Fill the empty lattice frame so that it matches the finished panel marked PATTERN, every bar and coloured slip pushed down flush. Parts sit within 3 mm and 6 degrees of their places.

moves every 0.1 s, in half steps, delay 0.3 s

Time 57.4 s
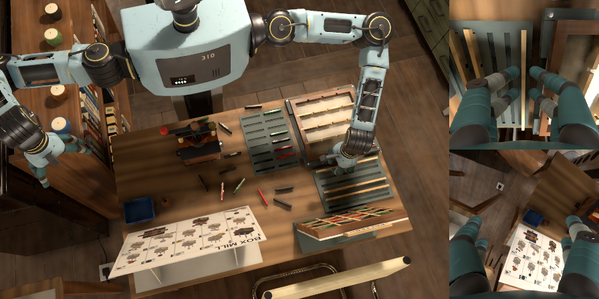C569 R389722323500600500573500568112t519434631i519566631m481566631r481434631e346701377 L591799345500600500477500597013t519515631i519486631m481485631r481515631e598711414

L510522504
L501524503
L501522503
L501518503
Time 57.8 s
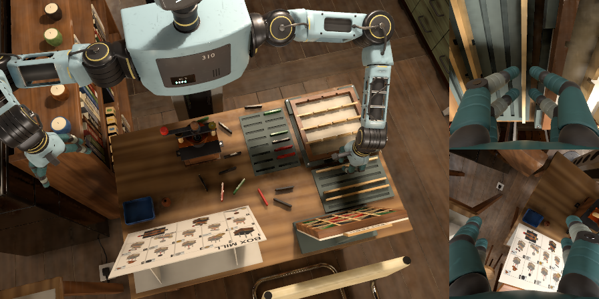C569 R389722323500600500573500568112t519434631i519566631m481566631r481434631e346701377 L601802347500600500478500598013t519515631i519486631m481485631r481515631e598711414

hold
hold
L499502502
L499500502t500495500i500504500m500505500r500494500
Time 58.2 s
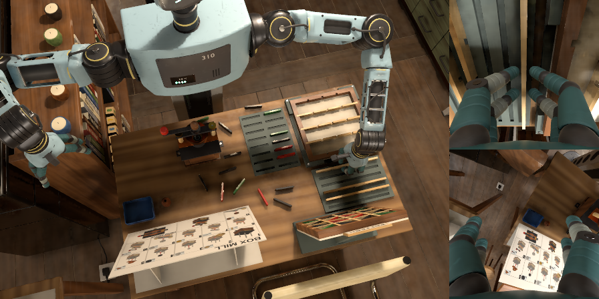C569 R389722323500600500573500568112t519434631i519566631m481566631r481434631e346701377 L601806347500600500478500598013t519515631i519486631m481485631r481515631e598712413

hold
Li500504500m500505500
Lt500495500i500504500m500505500r500494500
Lt500497500i500499500m500501500r500499500
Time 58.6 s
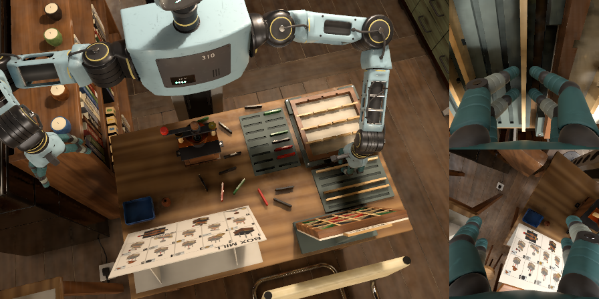C569 R389722323500600500573500568112t519434631i519566631m481566631r481434631e346701377 L601806347500600500478500598012t519514631i519486631m481486631r481514631e598712413

Lt500489495i500517492m500518491r500481491
Lt500479486i500533477m500534476r500466476
Lt500471479i500543464m500543462r500458462
Lt500473481m500542464r500459464
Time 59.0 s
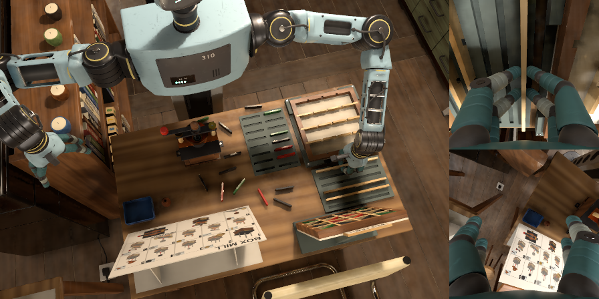C569 R389722323500600500573500568112t519434631i519566631m481566631r481434631e346701377 L601806347500600500478500598005t519509632i519488631m481489632r481510632e598712413

Li500541466
hold
hold
L499484502
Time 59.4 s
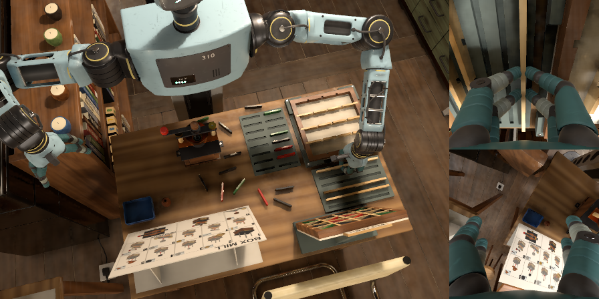C569 R389722323500600500573500568112t519434631i519566631m481566631r481434631e346701377 L601806347500600500478500598000t519507629i519491630m481491631r481507631e598712413

L498466503500502500500
L496442514500516500500
L493428531500536500500
L487432558500566500500
L481446580500590500500
L478466595502606501500e485446580
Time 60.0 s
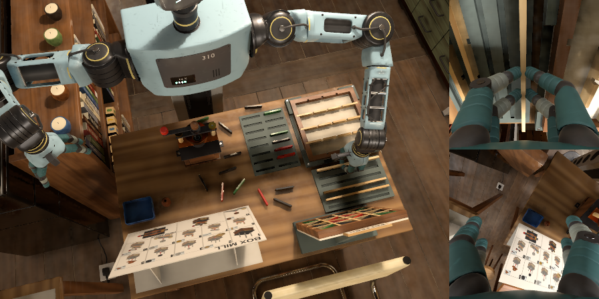C569 R389722323500600500573500568112t519434631i519566631m481566631r481434631e346701377 L601800348500600500483500598000t519507629i519491630m481491631r481507631e598708417

L477480597502614501500
L477490597502616501500
L476498598502618501500
L476502603502616501500
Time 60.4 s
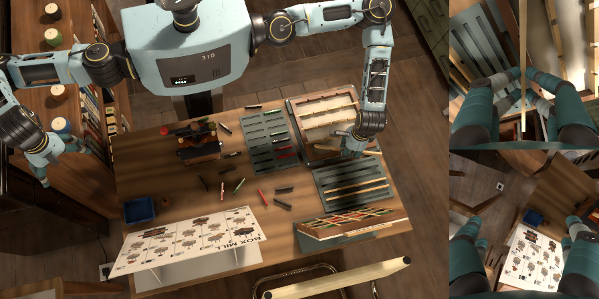C569 R389722323500600500573500568112t519434631i519566631m481566631r481434631e346701377 L599792359501600500523500597000t519507629i519491630m481491631r481507631e597701426

L475506605502612501500
L479520591502590501500
L484532570502566501500t499474483m500542464e484480525
L490532543502538501500e495496508
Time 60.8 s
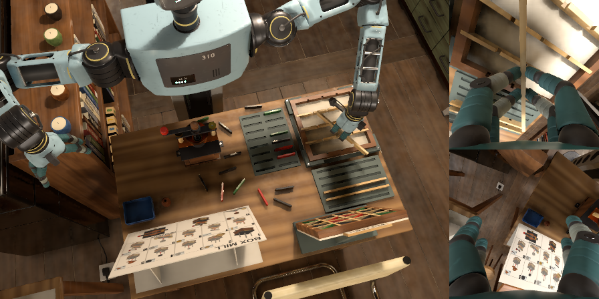C569 R389722323500600500573500568112t519434631i519566631m481566631r481434631e347701376 L595791375501600500578499562000t519507629i519491630m481491631r481507631e592693438

L495522520
hold
hold
hold
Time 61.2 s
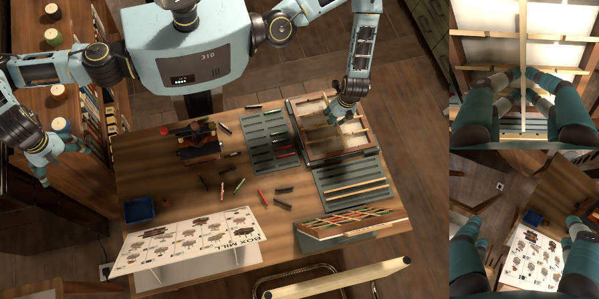C569 R389722323500600500573500568112t519434631i519566631m481566631r481434631e347701377 L592795387501600500597499524000t519507629i519491630m481491631r481507631e589688443

hold
L500502500
L500508500
L500512500497498501500
L501514503
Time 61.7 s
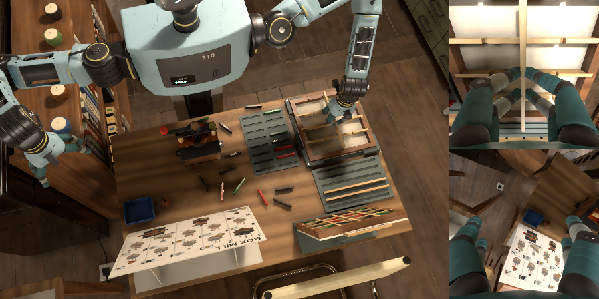C569 R389722323500600500573500568112t519434631i519566631m481566631r481434631e347701376 L592797388500600500598500522000t518507629i519491630m481491631r481507631e589688442

L501514503
L502514501
L500514500
L500514500
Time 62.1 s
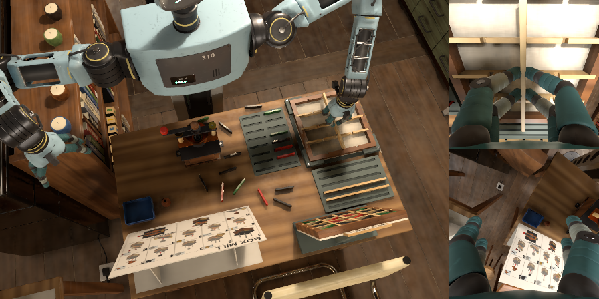C569 R389722323500600500573500568112t519434631i519566631m481566631r481434631e347701376 L592799388500600499597500522000t518507629i519491630m481491631r481507631e590689441

L500512500
L499510502
L498508503
L498506503t500475483m500542463
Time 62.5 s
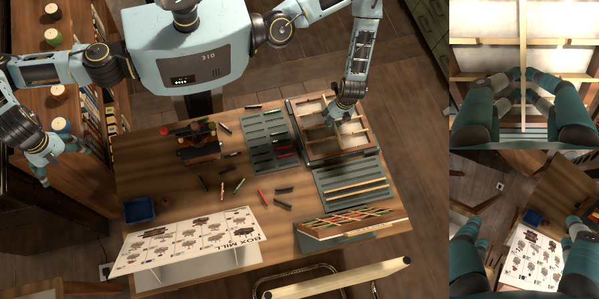C569 R389722323500600500573500568112t519434631i519566631m481566631r481434631e347701376 L592801388500600499597500522000t518507629i519491630m481491631r481507631e591690440

L500506500
L500508500
L500510500
L499510502
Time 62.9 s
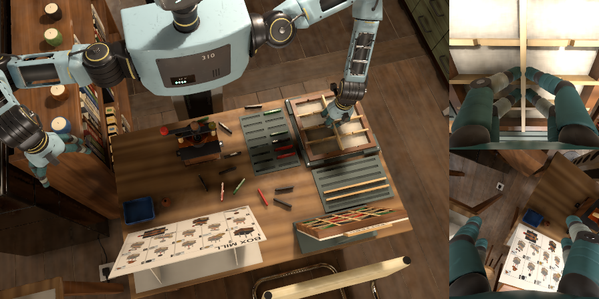C569 R389722323500600500573500568112t519434631i519566631m481566631r481434631e347701376 L592803388500600499597500522000t518507629i519491630m481491631r481507631e591691439

L499508502
L500506500
hold
hold
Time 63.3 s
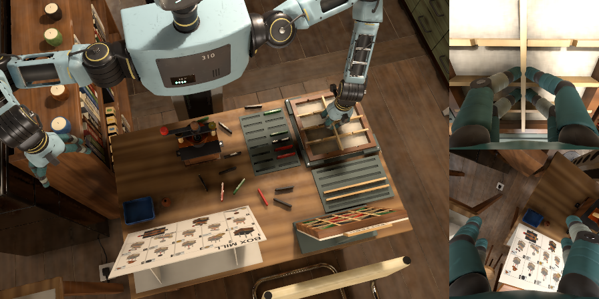C569 R389722323500600500573500568112t519434631i519566631m481566631r481434631e347701376 L592804388500600499597500522000t519507629i519491630m481491631r481507631e592692439

Lt500477486i500538470m500539468r500462469
Lt500489495i500520490m500521489r500480489
Lt500501500i500499500m500499500r500501500
L499500502t500503500i500497500m500497500r500503500
Lt500504500i500496500m500496500r500504500
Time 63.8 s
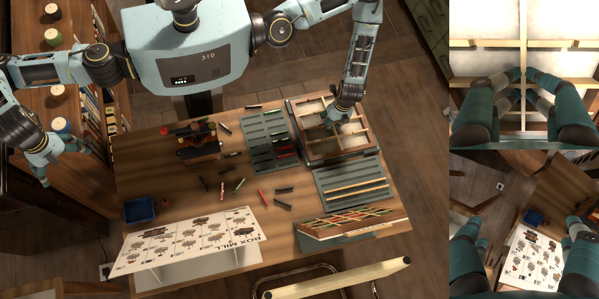C569 R389722323500600500573500568112t519434631i519566631m481566631r481434631e347701376 L592805388500600499597500522000t519507629i519491630m481491631r481507631e592692438

Lt500506500i500494500m500494500r500507500
Lt500507501r500507500
Lt500504501i500497501r500505500
Lr500502500
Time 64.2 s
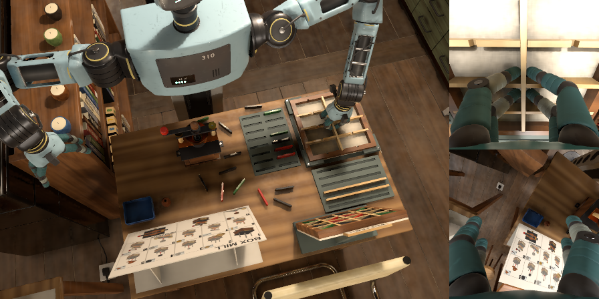C569 R389722323500600500573500568112t519434631i519566631m481566631r481434631e347701376 L592805388500600499597500522008t519511630i519487630m481488631r481511631e592692438

hold
L500498500
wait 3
L500482500
L500466493500496500500
L501448465500478500500
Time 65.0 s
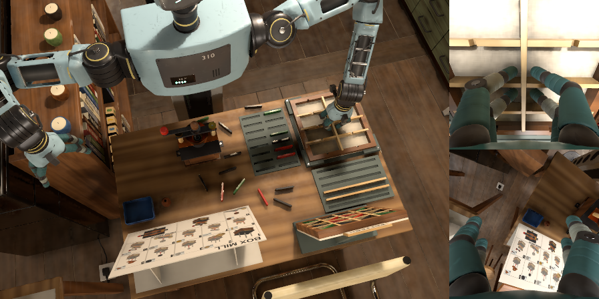C569 R389722323500600500573500568112t519434631i519566631m481566631r481434631e347701376 L592805388500600499597500522016t519516631i519484631m481483631r481517631e592692438

L500444432500454500500t500496500i500504500m500505500r500496500
L500452394502426501500t500493498i500512496m500512496r500488496
L502468369502404501500t500497500i500504500m500504500r500496500
L502484357502390501500t500492497i500514494m500514494r500486494
